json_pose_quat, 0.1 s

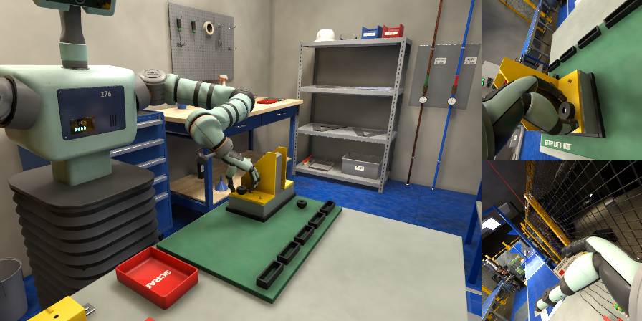R 387 -235 523, 82 57 -7, 57 -82 -2, 81, tips 13 -10 103, 18 89 104, 3 90 105. L 468 169 80, -9 14 -99, -84 -55 0, 35, tips 13 -16 104, 18 -63 105, 4 -63 105. Base. Camera 880 -461 401, -53 80 -30, 83 55 0
{"right": {"position": [0.387, -0.235, 0.523], "rotation": [0.208, -0.702, -0.212, -0.648], "gripper": 0.081, "thumb": [0.013, -0.010, 0.103], "index": [0.018, 0.089, 0.104], "middle": [0.003, 0.090, 0.105]}, "left": {"position": [0.468, 0.169, 0.080], "rotation": [0.041, -0.877, 0.473, 0.073], "gripper": 0.035, "thumb": [0.013, -0.016, 0.104], "index": [0.018, -0.063, 0.105], "middle": [0.004, -0.063, 0.105]}, "base": [0.000, 0.000, 0.000]}

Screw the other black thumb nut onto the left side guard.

{"right": {"position": [0.387, -0.234, 0.523]}, "left": {"rotation": [0.041, -0.876, 0.474, 0.073], "gripper": 0.030, "thumb": [0.012, -0.019, 0.104], "index": [0.018, -0.060, 0.105], "middle": [0.004, -0.060, 0.105]}}
